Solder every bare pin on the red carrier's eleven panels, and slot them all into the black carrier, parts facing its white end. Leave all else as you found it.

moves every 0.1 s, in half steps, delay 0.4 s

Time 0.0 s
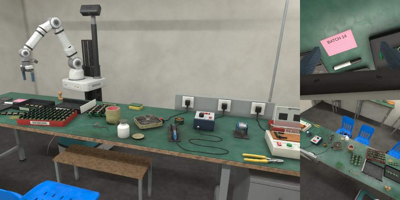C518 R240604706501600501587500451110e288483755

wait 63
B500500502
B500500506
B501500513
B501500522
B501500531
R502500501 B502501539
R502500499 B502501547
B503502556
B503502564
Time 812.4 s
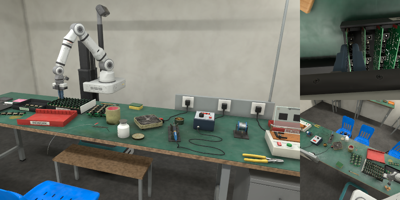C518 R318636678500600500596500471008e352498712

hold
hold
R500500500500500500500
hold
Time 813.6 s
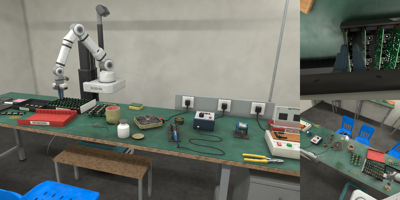C518 R318637678500600500596500471009e352498712

R499444502
R501424502
R504412507
R506410516
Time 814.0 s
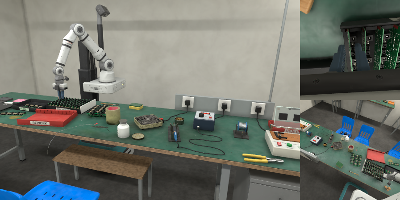C518 R318636678500600500596500471017e352498712

R508410525502500501540
R510414532502500501540
R513424535500500500540
R510440530500500500533
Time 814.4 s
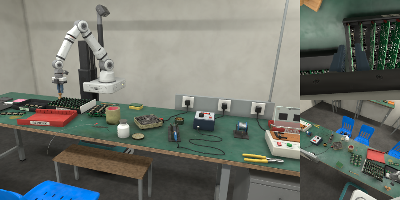C518 R318621679500600500596500471017e360490720

R507458521
R502480507
hold
R500500500
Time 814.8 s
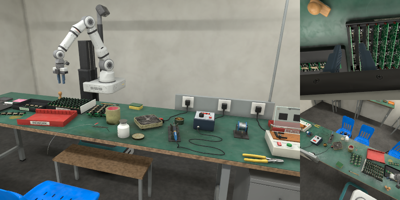C518 R320603685500600500596500471036e371482732

hold
hold
hold
hold
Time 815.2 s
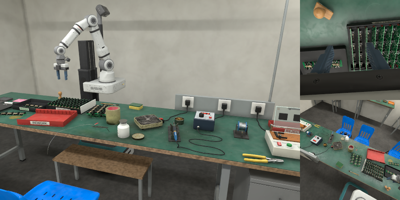C518 R321598688500600500596500471060e375480736

hold
hold
hold
hold
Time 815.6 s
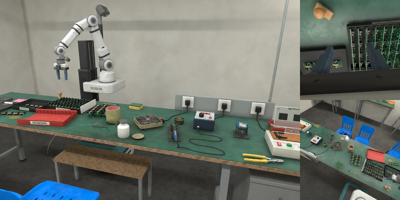C518 R321598688500600500596500471060e375480736

hold
hold
hold
hold
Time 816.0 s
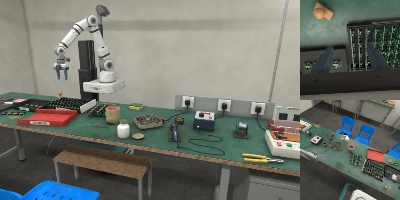C518 R321598688500600500596500471060e375480736

hold
hold
hold
hold
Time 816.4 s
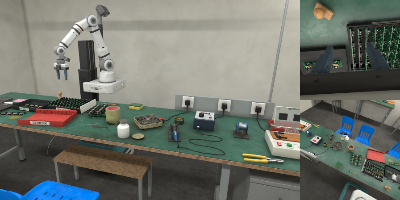C518 R321598688500600500596500471060e375480736

hold
hold
hold
hold
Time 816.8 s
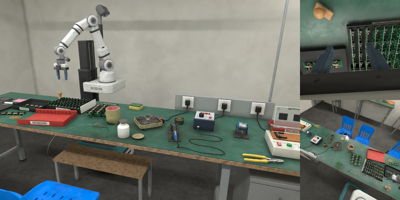C518 R321598688500600500596500471060e375480736

hold
hold
hold
hold
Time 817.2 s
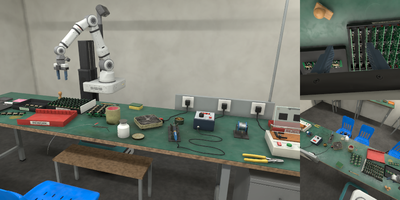C518 R321598688500600500596500471060e375480736

hold
hold
hold
hold
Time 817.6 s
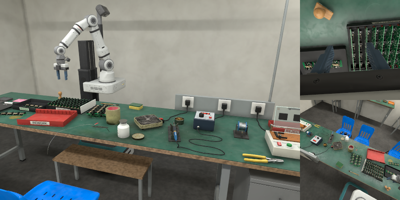C518 R321598688500600500596500471060e375480736

hold
hold
hold
hold
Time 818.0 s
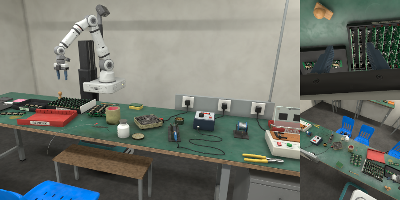C518 R321598688500600500596500471060e375480736

hold
hold
hold
hold
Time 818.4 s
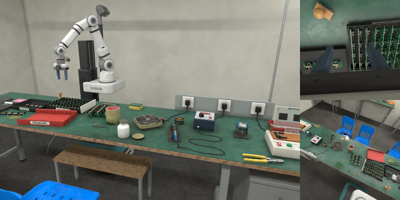C518 R321598688500600500596500471060e375480736

hold
hold
hold
hold
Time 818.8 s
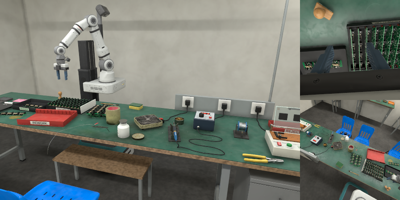C518 R321598688500600500596500471060e375480736

hold
hold
hold
hold
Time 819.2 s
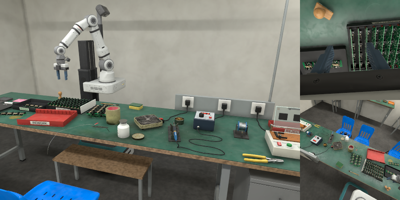C518 R321598688500600500596500471060e375480736

hold
hold
hold
hold
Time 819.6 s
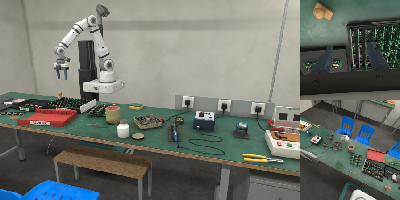C518 R321598688500600500596500471060e375480736

hold
hold
hold
hold
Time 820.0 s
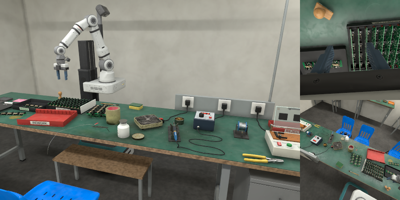C518 R321598688500600500596500471060e375480736

hold
hold
hold
hold
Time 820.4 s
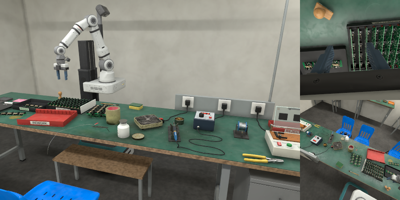C518 R321598688500600500596500471060e375480736

hold
hold
hold
hold
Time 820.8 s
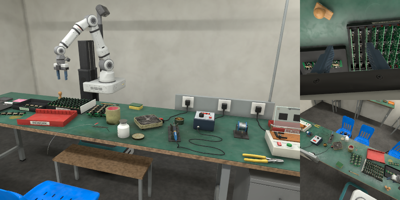C518 R321598688500600500596500471060e375480736

hold
hold
hold
hold
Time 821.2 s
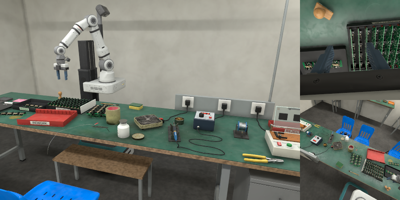C518 R321598688500600500596500471060e375480736

hold
hold
hold
hold
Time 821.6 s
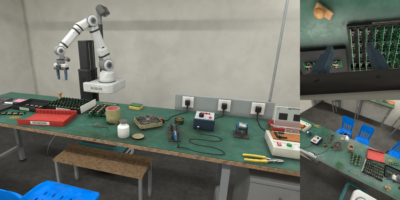C518 R321598688500600500596500471060e375480736

hold
hold
hold
hold
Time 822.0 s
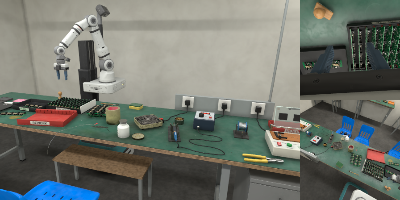C518 R321598688500600500596500471060e375480736

hold
hold
hold
hold
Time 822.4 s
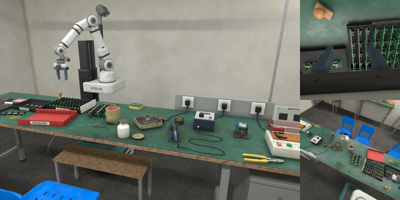C518 R321598688500600500596500471060e375480736

done
